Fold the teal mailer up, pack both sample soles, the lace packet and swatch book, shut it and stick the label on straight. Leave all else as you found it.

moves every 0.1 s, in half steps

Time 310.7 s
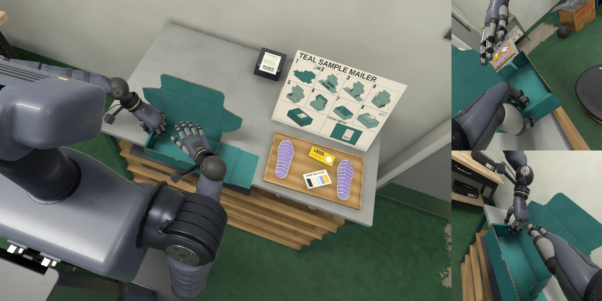C562 R494725362489597521460476588030t556604574i527644597m504654602r483645597l460623585e501716260 L458743390500600500405500530016t515469624i521438626m504437626r487437621l473435609e365664384

Rt499500500
hold
R501500498500498500500t499500500 Lt500498501i500503500m500503500r500502500l500502500
R526506489501482507500 Lt500496500i500506500m500505500r500505500l500505500
R560512478502462516500t501500500e599496497 Lt500495500i500506500m500506500
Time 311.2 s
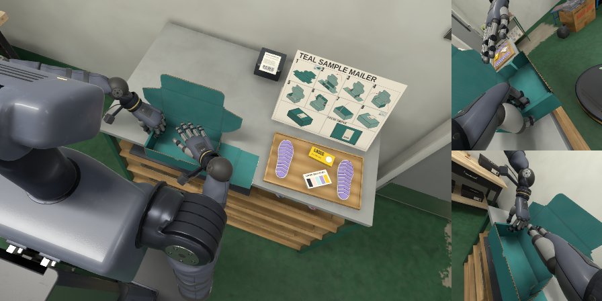C562 R498726360484597520452474584030t555604574i527644597m504654602r483645597l460623585e506716260 L458743390500600500404500530010t515467624i521441626m504441626r487440621l473438609e365664384

R584514471500452520500e614488503 Lt500495500m500506500r500505500l500505500
R591516469500454520500e606482511 Lt500498500i500500499m500506500r500505500l500505500
R589514470499462517500e587480509 Lt500497499i500503499m500501499r500508500l500508500
R583516468496472514500t501500500e568480509 Lt501489496i500506498m500502498
R580518465492484508500 L496500500t501483494i499509498m500503498r501502499
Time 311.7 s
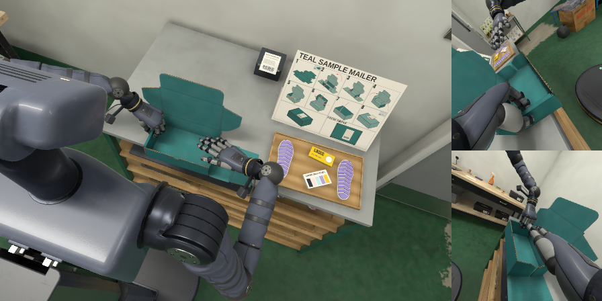C562 R521730351464593510430466563030t557604574i527644597m504654602r483645597l460623585e531712261 L458742390500600500405500530006t515466625i521445625m504445625r487446622l472447609e365664384

R580520460490496502500t499500500 L494500499t502480493i499508497m500504498r501504499
R574520449487504499500t497501500 L489500500i499509496r501503499
R565522439486510496500 L480500500
R555522432486514492500t499501500 L472500499t501482494i500510497r501504498
R543522429487516490500t501500500 L468500499500502500500
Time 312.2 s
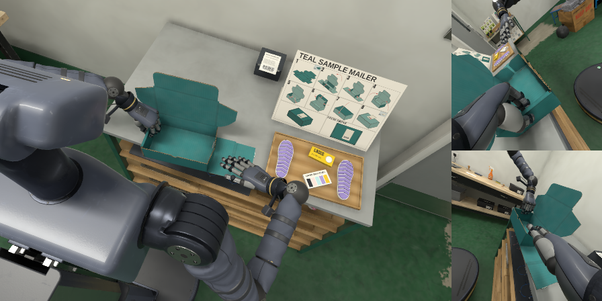C562 R540736335467594502435475572029t555604574i527644597m504654602r483645597l460623585e538706252 L454742390500600500405500530004t516464624i521444626m504445625r488447622l472448609e361663383

R531524426487522490500e471486435 L463500500
R520526422487530490500t499500500 L461502501500502500500i499511496r500502499l500501500
R510528415487536490500t499500500 L468502499
R502528409485542489500t501500500 L483502499
R496522427487534490500
